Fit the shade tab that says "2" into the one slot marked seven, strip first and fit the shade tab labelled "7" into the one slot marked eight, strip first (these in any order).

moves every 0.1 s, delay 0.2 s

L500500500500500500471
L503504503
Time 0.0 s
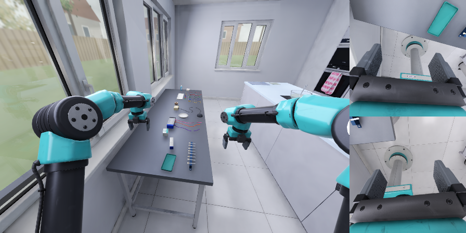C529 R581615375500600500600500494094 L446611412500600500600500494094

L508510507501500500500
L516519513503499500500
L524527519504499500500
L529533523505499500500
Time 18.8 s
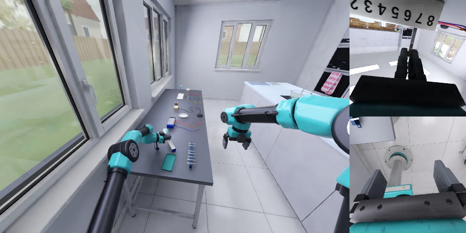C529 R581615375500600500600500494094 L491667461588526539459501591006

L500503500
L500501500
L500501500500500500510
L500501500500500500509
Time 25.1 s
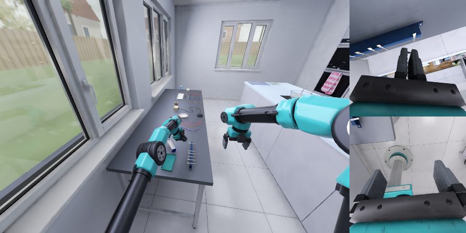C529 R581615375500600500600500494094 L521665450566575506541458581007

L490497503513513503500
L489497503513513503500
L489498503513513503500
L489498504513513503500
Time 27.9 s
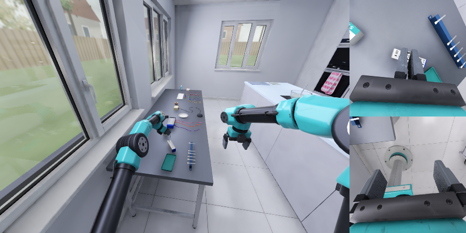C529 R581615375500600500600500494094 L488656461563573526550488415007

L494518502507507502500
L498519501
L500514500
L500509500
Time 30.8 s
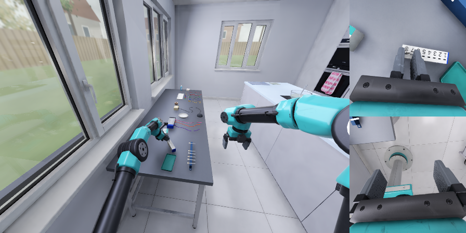C529 R581615375500600500600500494094 L485671462564572526541497409016

L497494499
L494487497
L488477495
L483469493500500500517
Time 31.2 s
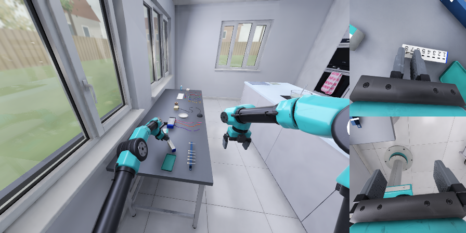C529 R581615375500600500600500494094 L484668461564572527541497409016

L478466491
L478469491
L483477493
L490485495
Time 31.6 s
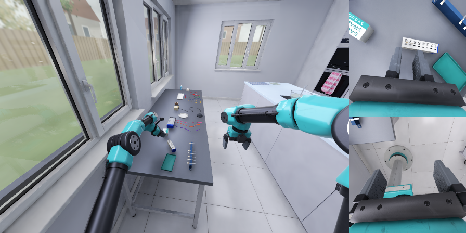C529 R581615375500600500600500494094 L475655458564572527541498409033

L495493498
hold
hold
hold
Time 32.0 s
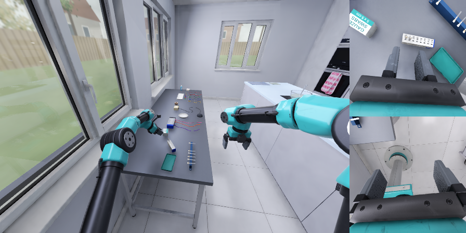C529 R581615375500600500600500494094 L472650457564572527541497409033

hold
hold
hold
hold
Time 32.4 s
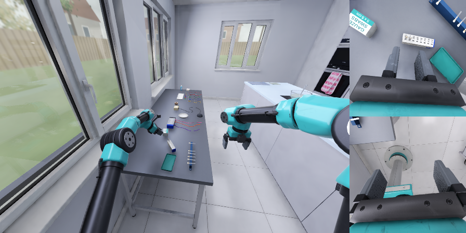C529 R581615375500600500600500494094 L472651457564572527541497409033

hold
hold
hold
hold
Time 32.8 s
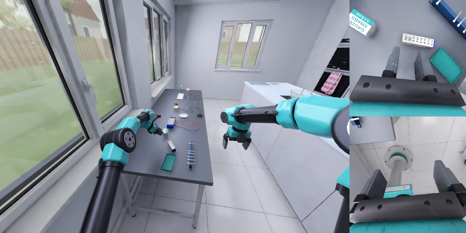C529 R581615375500600500600500494094 L472651457564572527541497409033

done
